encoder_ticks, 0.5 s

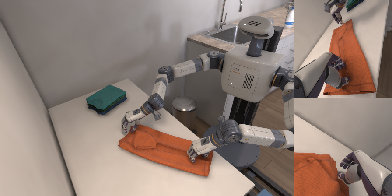R joints 80 36 -77 71 25 -71 73, 782 -315 824, 32 -19 -93, 80 -47 37, 19, tips 15 30 125, 21 64 125, 4 64 126, -13 64 122, -28 66 110. L joints 71 24 -59 78 73 -70 -8, 655 48 798, 1 -2 -100, -60 80 -2, 33, tips 15 -23 124, 21 -71 126, 4 -71 125, -13 -71 122, -28 -74 109. Torso joints 495. Base. Camera 1179 300 1567, -54 -60 -59, -70 71 -8
2954,2453,1171,2860,2328,1245,2877,19,15,30,125,21,64,125,4,64,126,-13,64,122,-28,66,110,2856,2325,1374,2932,2876,1256,1952,33,15,-23,124,21,-71,126,4,-71,125,-13,-71,122,-28,-74,109,495,0,0,2048

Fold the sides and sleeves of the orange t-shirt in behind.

2945,2446,1169,2848,2321,1255,2883,17,15,30,125,21,63,125,4,63,126,-13,63,122,-28,66,110,2853,2325,1374,2931,2875,1260,1950,33,16,-23,125,21,-71,126,4,-71,126,-13,-71,122,-28,-74,109,496,0,0,2048
